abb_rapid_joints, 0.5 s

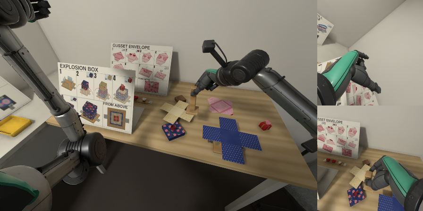R joints 64 30 -51 103 45 -74 74, 564 4 225, 2 53 -85, 99 -9 -4, 9, tips 15 28 124, 16 59 126, 6 45 63, -10 42 56, -22 41 51. L joints 47 10 21 133 -6 -84 85, 496 410 529, 99 -16 2, -16 -99 1, 72, tips 15 12 123, 15 -105 124, 6 -44 74, -10 -40 66, -21 -38 60. Torso joints 266. Base. Camera 128 23 526, 71 21 -67, 26 -97 -3
T_ROB_R: MoveAbsJ [63.6,29.7,-51.2,103.1,45.4,-73.6,73.5], vmax, fine, tool0;
T_ROB_R: g_MoveTo 9.2;
T_ROB_R: Set_thumb [15.0,28.1,124.2];
T_ROB_R: Set_index [15.6,59.5,125.5];
T_ROB_R: Set_middle [6.4,45.1,62.7];
T_ROB_R: Set_ring [-9.9,42.1,56.0];
T_ROB_R: Set_little [-21.7,41.4,50.7];
T_ROB_L: MoveAbsJ [47.4,10.1,20.7,133.3,-5.8,-84.5,85.2], vmax, fine, tool0;
T_ROB_L: g_MoveTo 71.8;
T_ROB_L: Set_thumb [15.1,12.3,123.0];
T_ROB_L: Set_index [15.0,-105.2,123.8];
T_ROB_L: Set_middle [6.1,-43.9,74.4];
T_ROB_L: Set_ring [-10.0,-39.8,66.3];
T_ROB_L: Set_little [-21.4,-38.5,60.4];
Set_torso [265.7];
Set_base [0.0,0.0,0.0];

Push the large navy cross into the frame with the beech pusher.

T_ROB_R: MoveAbsJ [48.5,55.6,-40.2,114.5,63.6,-58.3,59.9], vmax, fine, tool0;
T_ROB_R: g_MoveTo 0.0;
T_ROB_R: Set_thumb [16.9,44.1,120.1];
T_ROB_R: Set_index [18.5,44.4,120.3];
T_ROB_R: Set_middle [6.3,45.1,62.6];
T_ROB_R: Set_ring [-10.4,41.6,56.8];
T_ROB_R: Set_little [-21.2,40.9,51.0];
T_ROB_L: MoveAbsJ [47.5,10.1,20.8,133.2,-5.8,-84.5,85.2], vmax, fine, tool0;
T_ROB_L: g_MoveTo 71.3;
T_ROB_L: Set_thumb [15.0,11.9,123.1];
T_ROB_L: Set_index [14.9,-105.4,124.1];
T_ROB_L: Set_middle [6.1,-43.9,74.3];
T_ROB_L: Set_ring [-9.9,-39.7,66.8];
T_ROB_L: Set_little [-20.8,-38.4,60.7];
Set_base [-0.2,0.2,0.0];
